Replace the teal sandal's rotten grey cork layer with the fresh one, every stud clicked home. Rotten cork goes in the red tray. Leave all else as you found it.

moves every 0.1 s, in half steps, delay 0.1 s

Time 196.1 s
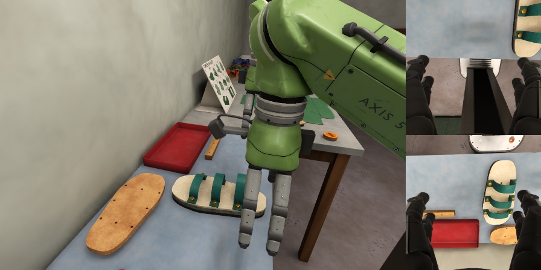C528 R538559379500600500472500404126t518426647i518574647m482574647r482426647e608521361 L527564312500600500527500596126t518574647i518426647m482426647r482574647e580525262

hold
B501497500
B503487500
R501500502 L501500502 B505475500
B508464500
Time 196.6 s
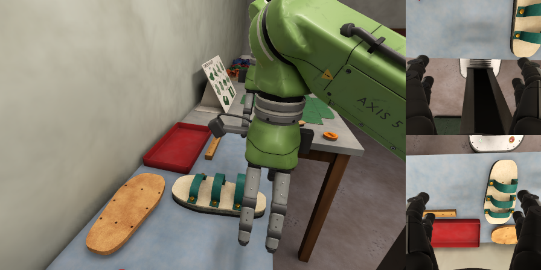C528 R538559383500600501472501404126t518426647i518574647m482574647r482426647e609521367 L527564315500600501527499596126t518574647i518426647m482426647r482574647e580525267

B511454500
B512447500
B512444500
B512444500
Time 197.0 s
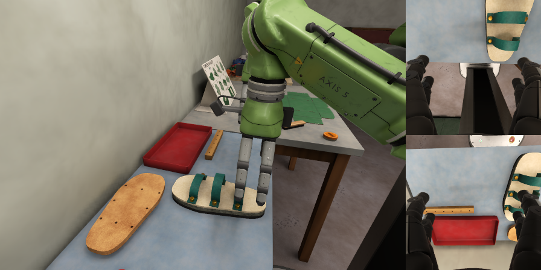C528 R539559408500600500472500404126t518426647i518574647m482574647r482426647e610521389 L528564340500600500527500596126t518574647i518426647m482426647r482574647e581525290

B512447501
B511453501
B509460500
B507470500
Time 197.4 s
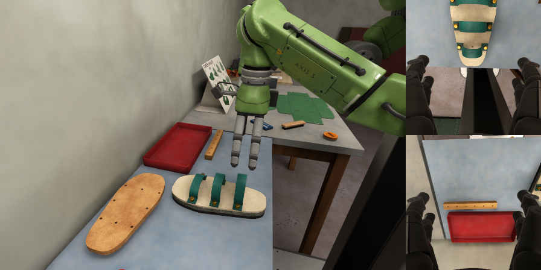C528 R541559429500600499472499404126t518426647i518574647m482574647r482426647e611521411 L530564362500600500527500596126t518574647i518426647m482426647r482574647e583525311

B504482500
hold
hold
hold
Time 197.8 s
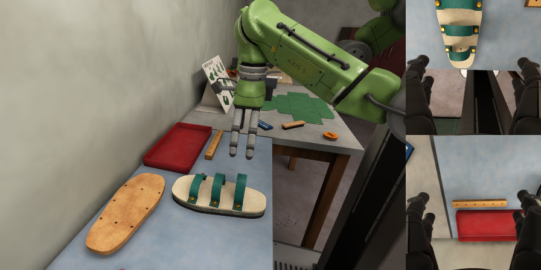C528 R541559434500600499472500404126t518426647i518574647m482574647r482426647e611521416 L530564366500600500527500596126t518574647i518426647m482426647r482574647e583525316

hold
hold
hold
hold
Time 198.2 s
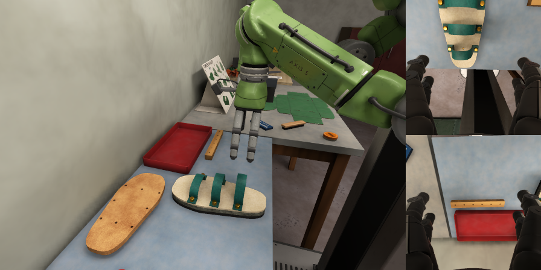C528 R541559433500600500472500404126t518426647i518574647m482574647r482426647e611521415 L530564365500600500527500596126t518574647i518426647m482426647r482574647e583525316

hold
hold
hold
Rt500504500i500496500m500496500r500504500 L484506488500506509500t500496500i500504500m500504500r500496500
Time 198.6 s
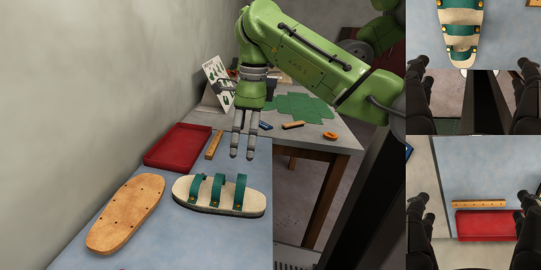C528 R541559433500600500472500404126t518426647i518574647m482574647r482426647e611521415 L530564366500600500527500596126t518574647i518426647m482426647r482574647e583525316

Rt500509500i500491500m500491500r500509500 L464512481497512520500t500490500i500510500m500510500r500490500
Rt500511500i500489500m500489500r500511500 L439516476498516533500t500488500i500512500m500512500r500488500
Rt500510500i500489500m500489500r500511500 L414516472497520545500t500490500i500511500m500511500r500489500
Rt500507500i500489500m500489500r500511500 L399504473501518556500t500493500i500511500m500511500r500489500
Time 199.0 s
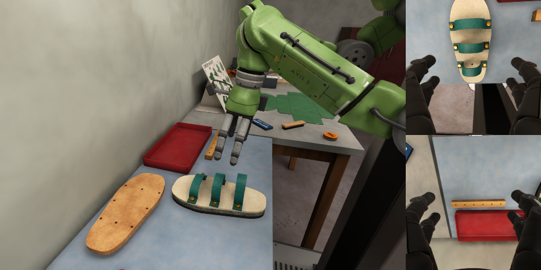C528 R541559433500600500472500404107t518438647i518561647m482561647r482439647e611521415 L516567361478597500537509592106t518561647i518439647m482439647r482561647e586532314

Rt500506500i500489500m500489500r500511500 L393488478503514564500t500495500i500511500m500511500r500489500
Rt500505500i500489500m500489500r500511500 L396466484507508567500t500495500i500511500m500511500r500489500
Rt500506500i500489500m500489500r500511500 L399448486510504569500t500494500i500510500m500510500r500490500
Rt500507500i500489500m500489500r500511500 L412430489513502570500t500493500i500504500m500504500r500496500
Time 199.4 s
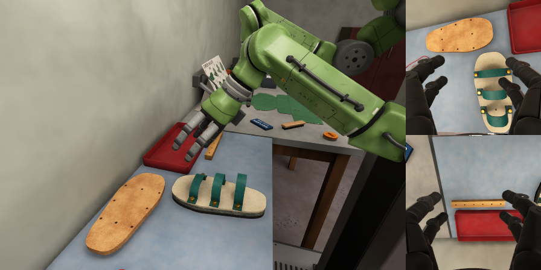C528 R541559433500600500472500404086t518446647i518548647m482548647r482452647e611521415 L492561357436576506536523590085t518554647i518452647m482452647r482548647e592539312

Rt500508500i500489500m500489500r500511500 L425414491515502569500t500492500i500504500m500504500r500496500
Rt500509500i500489500m500489500r500511500 L442402493517502568500t500501500i500505500m500505500r500495500
Rt500509500i500488500m500488500r500512500 L455394497518502567500t500492500i500520498m500520498r500480498
Rt500509500i500488500m500488500r500512500 L474390503519506565500t500498500i500500499m500500499r500500499
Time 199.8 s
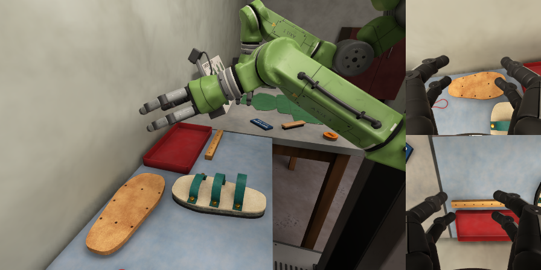C528 R541559433500600500472500404061t518457647i518534647m482534647r482466647e611521415 L477539356408535514524527593071t518548647i518461647m482461647r482539647e598541309

Rt500510500i500487500m500487500r500513500 L491386512519512565500t500494500i500502500m500502500r500498500
Rt500512499i500487499m500487499r500513499 L512390526519522560500t500500499i500491501m500491501r500509501
Rt500512499i500494499m500494499r500506499 L528400535515528553500
R499500498500496500500t500512500i500495500m500495500r500505500 L529432532511524537500t500501500i500495500m500495500r500505500
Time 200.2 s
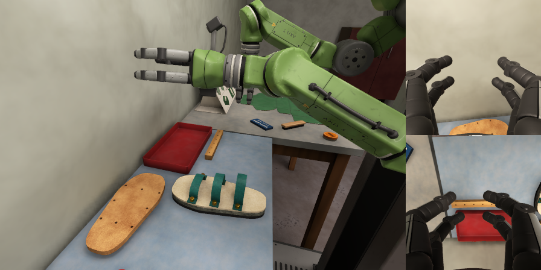C528 R541559433500600500472500404033t518471646i518520647m482520647r482480647e611521415 L479515361405492529526525593070t518544646i518458647m482458647r482542647e603542308

R497500495500492500500t500511500 L527464529507520521500
R496502493500490500500t500505499i500489497m500489497r500511497 L523478526503518514500
R496502493500490500500t500501500i500499500m500499500r500501500 L522482524502516512500
R494502494500490500500t500503500i500496499m500496499r500504499 L522482524504516512500
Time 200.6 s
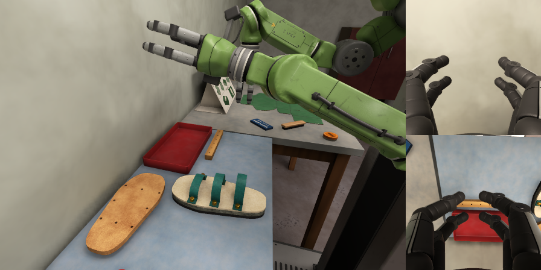C528 R540560432500600500479500402018t518480646i518514645m482514645r482486645e611521416 L484508367411479541535526590072t518545647i518456647m482456647r482544647e606539307

R494500494500490500500t500500501i500504501m500504501r500496501 L522482524504516512500
R495500491500488500500t500502501 L522488524500518509500
R492502489500486500500t500501500e492514502 L525498525497518504500e515444499
R492504489500484500500 L526506527498520501500e509500500
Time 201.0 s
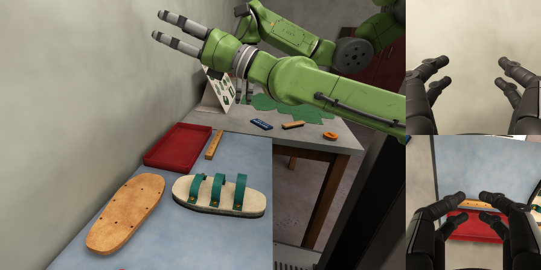C528 R538560430501600500488500401019t518482647i518517646m482517646r482483646e610521416 L489506372418474550543527586073t518544647i518456647m482456647r482544647e609527306

R492502489498482501500 L524500528498518501500e504512500
R492498489500484500500 L524496528498518501500
R492504489500484500500 L523502526498518501500e503498501
R490504485500478500500 L527508529497520499500e504504500
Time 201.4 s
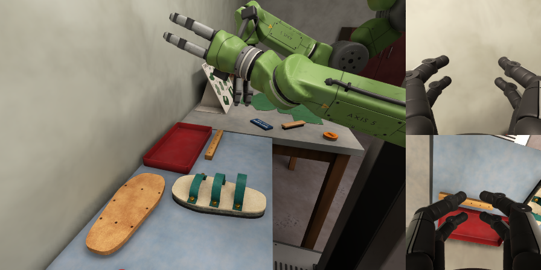C528 R536561428501600500501500400019t518483647i518517646m482517646r482483646e608522417 L494506379425474561554529579073t518544647i518456647m482456647r482544647e609528306

R480506472500460500500 L545528546493530490500e507502496
R470508462501444502500 L560552561487540480500e509498491
R465510457499436503500 L563574557480540468500e506498490
R465510457498434501500 L558588544476532461500
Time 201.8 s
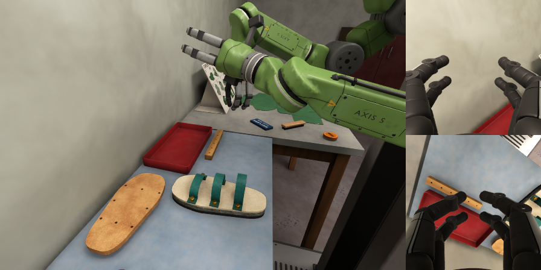C528 R531563420500600500538500408019t518483647i518517646m482517646r482483646e604523417 L506517390440490580576526560073t518544647i518456647m482456647r482544647e611528304

R465508456500434500500 L552600529473524455500e503498489
R466508455500436500500 L547604515472516452500e499508489
R467508456498436501500 L541606500470504448500e500504487
R465508457498434501500 L537608484468494445500e498500483
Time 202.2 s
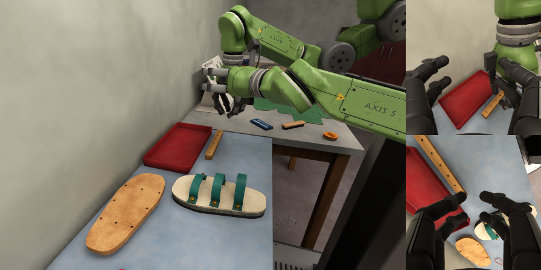C528 R523565411501600501578499437019t518483647i518517646m482517646r482483646e597522417 L516539394452525584588507548070t519542647i518456647m482456647r482539646e611528301

R464504454499434503500 L536618469465486444500
R458488448499436503500 L537632455462476446500t497509501r500512501
R454472445498438501500 L537642439456466449500t495514502r500515501
R502500499500500500500 L502500499500500500500t492512502i500506500m500506500r500509501e500502500
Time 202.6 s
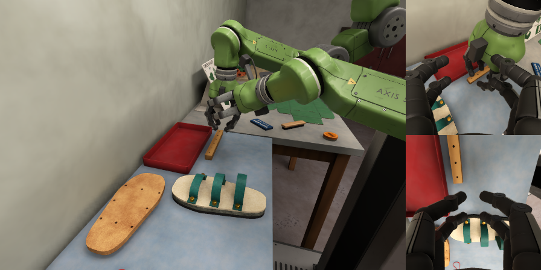C528 R518575402499600502599502483019t518483647i518517646m482517646r482483646e593526415 L520553386455554571576481563061t527533645i518456647m482456647r482542647e612527298

R509486516499522498500 L496482518505514518500r500499500e498504508
L497490515t492508501r500494500e487504498
Lt496504501r500492500e494500494
Lr500491500
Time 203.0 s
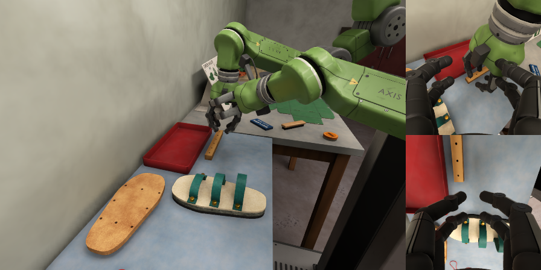C528 R520574404497600502597503476019t518483647i518517646m482517646r482483646e596526416 L520550389455548576580483558061t518538647i518461647m482461647r482545647e612527299

Lt497509501i500497500m500497500r500494500
R500490500500504496500 L507504487t497513500i500495500m500495500r500497500
R500490500m500500501 L513500473t498515500i500495500m500495500e528504505
L517502464496498500500t498513499r500499500
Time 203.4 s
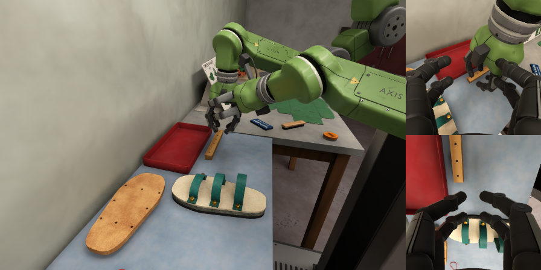C528 R519574404498600502597503475019t518483647i518517646m482518647r482483646e595526416 L520550385455549575580484558074t516547647i518457647m482457647r482542647e615528300

L516500462495494498500r500502500
L514508463490490494500t502496500
Rm500500499 L513520466486484492500t503492500r500502500
L513530466483478489500
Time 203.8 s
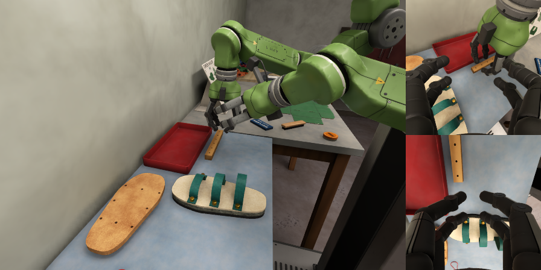C528 R519573404500600502597501474019t518483646i518517646m482517647r482483646e594525416 L524552377452556568574485565076t517548647i518456647m482456647r482543647e621527298

L516536462482476487500t501496500r500501500
R497500495500492500500 L517538459481474485500
R492500486499482498500 L517536461481472485500
R485500476499470498500 L516536462481472485500
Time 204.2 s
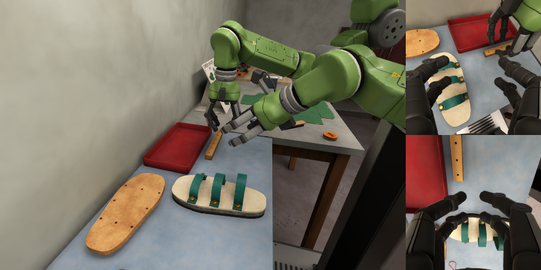C528 R518573403500600502598500480019t518483646i518517646m482517646r482483646e593525415 L527561368447569550559488580072t518544647i518456647m482456647r482544647e616525285

R477500469499460498500 L515538460480472484500
R474500464497452499500 L516542462480472484500
R475500461497448499500 L515546465481474485500
R475500459496448497500 L514550472482476487500
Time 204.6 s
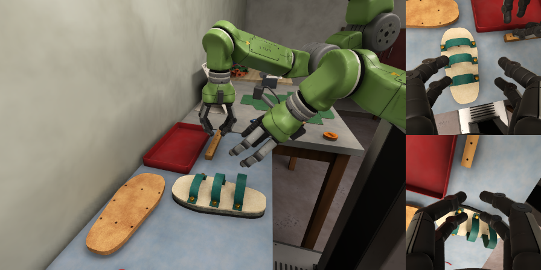C528 R513574395501600501599499515019t518483646i518517646m482517646r482483646e586523413 L530570359448581528541495591072t518544647i518456647m482456647r482544647e606526278

R477502458496446497500 L515552478483478489500
R481504453496446497500 L513544486488484491500
R485506451495448498500 L509536491492488493500
R491508450494448497500 L506520494494492497500
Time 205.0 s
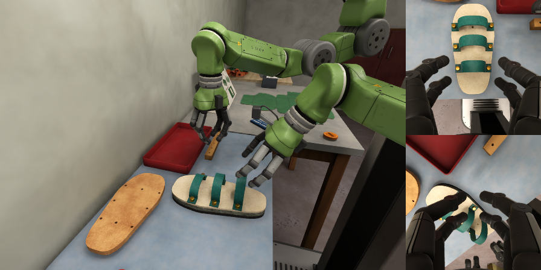C528 R508575385504600499585497552019t518483646i518517646m482517646r482483646e579521409 L533580355451586514529501596072t518544647i518456647m482456647r482544647e599528278

R498512446494446497500 L504506500
R501512443494446497500 Le500534504
R503514444493448495500 Le505534504
R503514446493452495500 Le505534504
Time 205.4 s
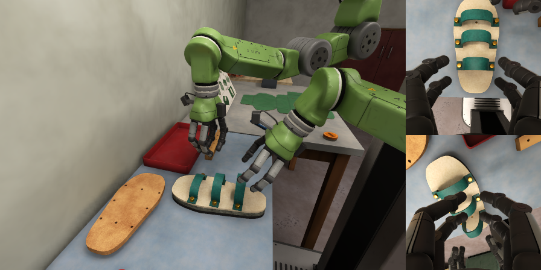C528 R508578372509600497557497582019t518483646i518517646m482517646r482483646e573519404 L533581354451586512527503596072t518544647i518456647m482456647r482544647e598529279

R503514451494454497500 Le504534503
R501510461495462498500 Le504534503
R503506471496472497500 Le504534503
R503502485497484499500 Le504534503
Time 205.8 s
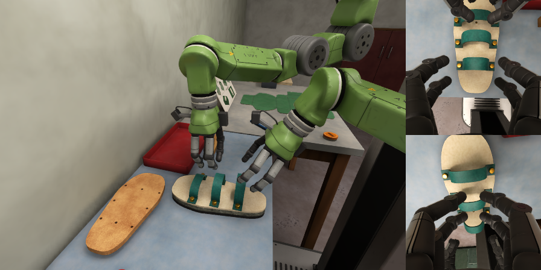C528 R508580363513599497531499595019t518483646i518517646m482517646r482483646e569518400 L533581354451586512527502596072t518544647i518456647m482456647r482544647e598529279

R502500495 Le504534503
R503500501 Le504534503
Le504534503
Le504534503
Le504534503
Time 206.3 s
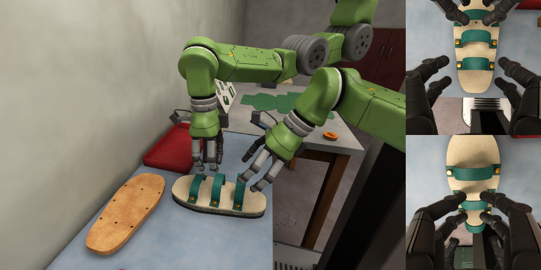C528 R508580362512599497529499596019t518483646i518517646m482517646r482483646e569518400 L533581355451586512527502596072t518544647i518456647m482456647r482544647e598529279

Le502534504
R504498503 L504498503
Le499534503
Le502534504
Le502534504
Le502534504
hold
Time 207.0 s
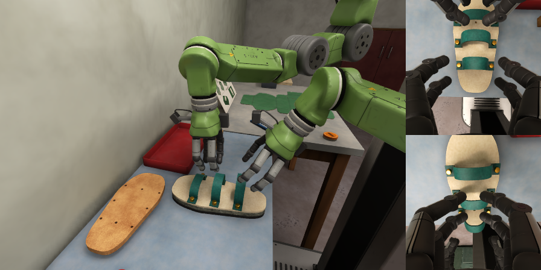C528 R509580362512599497529499596019t518483646i518517646m482517646r482483646e570518400 L533581355451586512527502596072t518544647i518456647m482456647r482544647e598529278

hold
R510504501501498502500 L505508504504500498500
R518508499500498504500 L507518508504500495500i500501500m500501500r500499500
R521512497 L506534506t500496500i500506500m500506500r500494500
R523516497 L504550503t500498500i500502500m500502500r500498500
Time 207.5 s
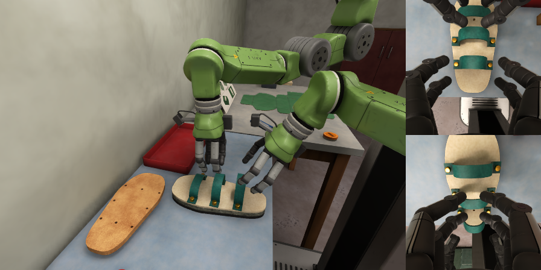C528 R511582362510599497528500596019t518483646i518517646m482517646r482483646e573520401 L534585356453587513527500596069t518543647i518458647m482458647r482542647e598529279

R523518497 L503556501t500495500i500507500m500507500r500493500
R524518494 L503554501t500499500i500500499m500500499r500500499
R524514494 L503542501i500499500m500499500r500501500
R525510496 L503532501
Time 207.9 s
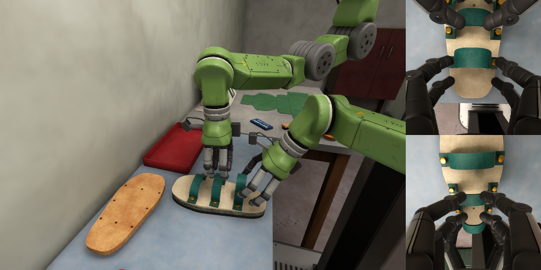C528 R516586361510599497528500596019t518483646i518517646m482517646r482483646e576522401 L534597356453587513527500596064t518540647i518461646m482461646r482539646e598531279

R520506496 L501526502
R519502497 L501524502
R517500498 Le506526494
R514500497 L504522498
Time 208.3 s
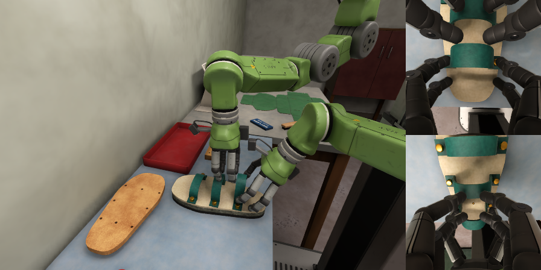C528 R521586360510599497528500596019t518483646i518517646m482517646r482483646e579523402 L534599356452587512527501596065t518541647i518459647m482458645r482541647e597532280

R512500496 Lm500502503e510524490
R512498496 L503520496
Le513522491
Lm500503503e513522491
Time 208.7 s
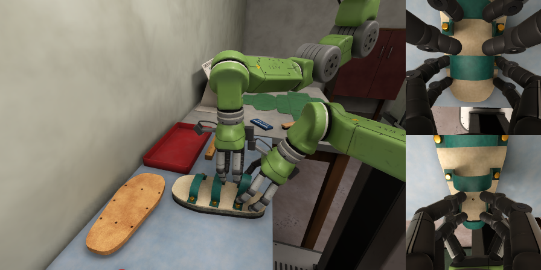C528 R523586359510599497528500596019t518483646i518517646m482517646r482482646e581523403 L534599356452587512527502596065t518541647i518459647m482458645r482541646e597533280

R498500501 Lr500499500e512522489
Lm500503503e512522489
Le512522489
Lm500503504e512522489
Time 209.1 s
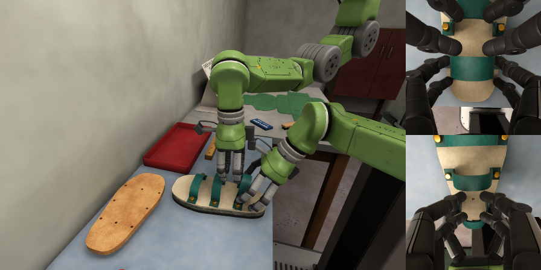C528 R523586359510599497528500596019t518483646i518517646m482517646r482482646e581523403 L534599356452587511527502596065t518541647i518459647m482459646r482541646e597533280

hold
R496500500
Le515522490
Lr500498501
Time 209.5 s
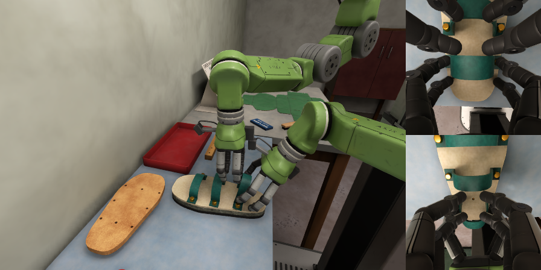C528 R522586359510599497528500596019t518483646i518517646m482517646r482482646e580523402 L534599356452587511527503596065t518541647i518459647m482459647r482541646e596533281

hold
Le517520489
Lr500498500
hold
R492502502 L502520499
R484504504 L502514499
R473500508 L501504497t500502500i500499500m500501502r500499500
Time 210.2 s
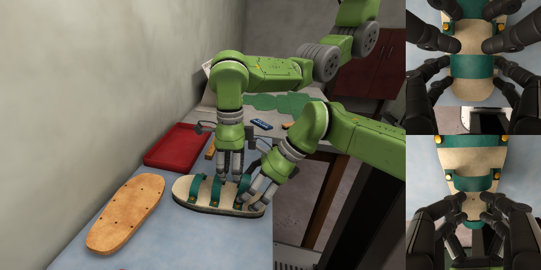C528 R522587359510599497528500596019t518483646i518517646m482517646r482482646e579523402 L534599356452587511527503596065t518541647i518459647m482459647r482541647e596533280

R463494511 L501490497m500500501r500500499
R451494515498500496500 L492478502t500505500i500495500m500494500r500505500
R442496518498500492500 L476470511t500507500i500493500m500492499r500508500
R444502519498500492500 L460478515m500493498
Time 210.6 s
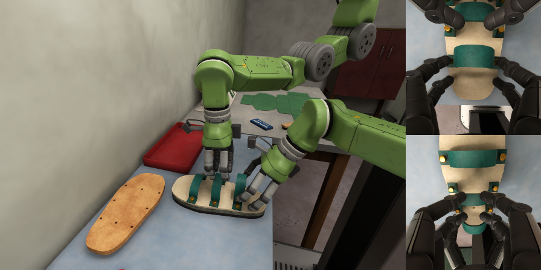C528 R512586361513599496528500596019t518483646i518517646m482517646r482482646e570521400 L532595356453587513527501596072t518544647i518456647m482457648r482543647e600532282

R456510515 L444494519
R473518510 L444510519t500499500i500501500m500500499r500499500
R489524506 L462522514t500498500i500501500r500499500
R504522503 L483530507
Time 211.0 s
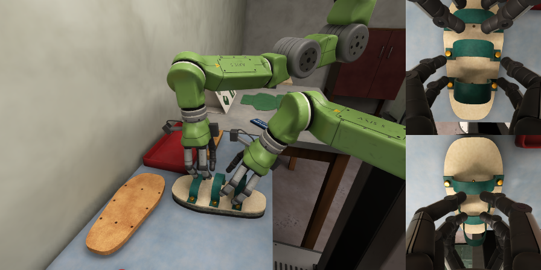C528 R504589364516599496528500596019t518483646i518517646m482517646r482482646e563520399 L521595359453587513527500596079t518548647i518453647m482453647r482547647e602537294

R511512499 L498534501
R516506496 L503526501501500502500
R516500496 Le505526497
R514498497 Lm500503501
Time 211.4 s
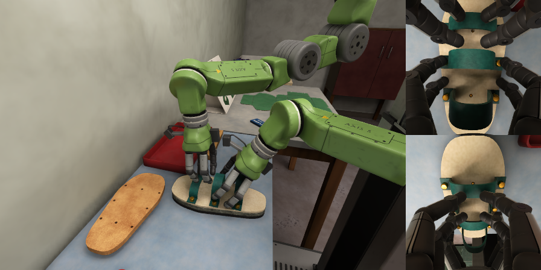C528 R506591363515599496528500596019t518483646i518517646m482517646r482482646e566522399 L519598360452587514528500596077t518547647i518453647m482451646r482546646e601538295

R514496497 L504524495
R516496496 Lm500504502
hold
Lm500505502
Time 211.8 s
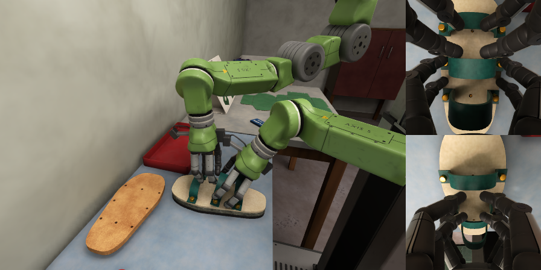C528 R509590363515599496528500596019t518483646i518517646m482517646r482482646e568522400 L519599360452587514527500596077t518547647i518453647m482451646r482546646e601538295

hold
Lm500505502r500501502
R496502502m500500501 L504522495
R485506506 L505516497m500506502r500501502
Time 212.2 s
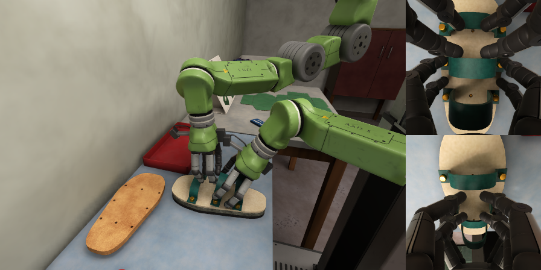C528 R508591363515599496528500596019t518483646i518517646m482517646r482482646e567522399 L519598360452587514527500596077t518547647i518453647m482452646r482546646e601538295

R473504508 L504506498t500501500i500499500m500504502r500503502
R463498511 L504492498
R453492514499500498500 L496480500t500506500i500495500m500498501r500508500
R442492518498500492500 L479470507t500506500i500494500m500494500r500507499
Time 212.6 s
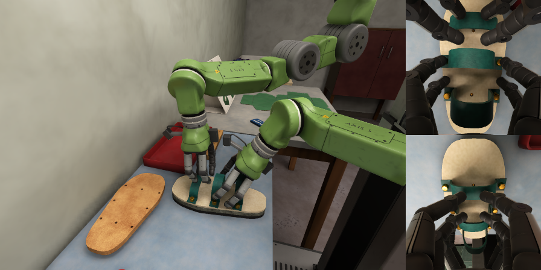C528 R502591364516599496528500596019t518483646i518517646m482518647r482482646e560520398 L520597360453587513527500596079t518548647i518452647m482455648r482549648e601538296

R442498520497500490500 L462478514m500493499r500504499
R454510516 L444494519r500501499
R472522511 L444508519t500499500i500501500m500499499r500497499
R489530506 L461520512
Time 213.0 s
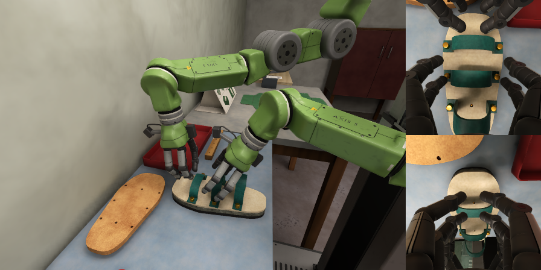C528 R490592368521598494528499596019t518483646i518517646m482518647r482482646e548515397 L509594363453587514527500596089t518553647i518447647m482448647r482554647e597541305

R503528501 L483528507
R510516497 L496532502
R516506496 L503526501
R517500498 L506524499
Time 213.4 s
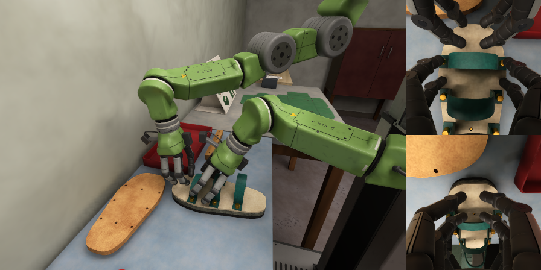C528 R491597368521598494528500596019t518483646i518517646m482518647r482482646e548517397 L505599364452587514527500596087t518552647i518448647m482448646r482551646e595543307

R514496497 Lr500501501
R518492495m500500499 Lm500502501
R522490495 Lm500503501
hold
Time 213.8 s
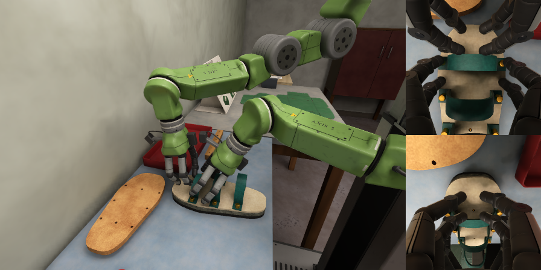C528 R494596367520598494528500596019t518483646i518517646m482517647r482482646e552519398 L505599364452587514528500596087t518552647i518448647m482447646r482550646e595543307

L505524497m500503502r500502502
Rr500501500
R500500500 Lm500504501
R496502502 L504524498m500504501
